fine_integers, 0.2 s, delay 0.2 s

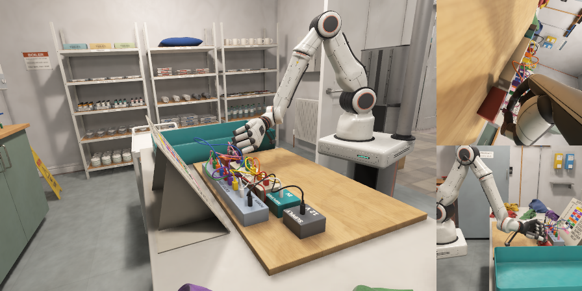R 645 -223 83, 78 -52 -34, 54 84 -4, 0, tips 26 55 155, 28 80 157, 9 64 89, -14 61 79, -31 59 72. Base. Camera 1194 536 388, -53 -80 -29, -82 57 -6
64514,-22266,8304,5210,18708,-4238,0,2587,5550,15491,2755,7959,15656,924,6393,8907,-1447,6136,7893,-3147,5930,7175,0,0,0

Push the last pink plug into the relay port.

64320,-22242,6745,5202,18750,-4255,0,2888,7743,14124,2979,5950,14445,924,6388,8829,-1468,6160,7881,-3076,5918,7183,-14,-7,-2
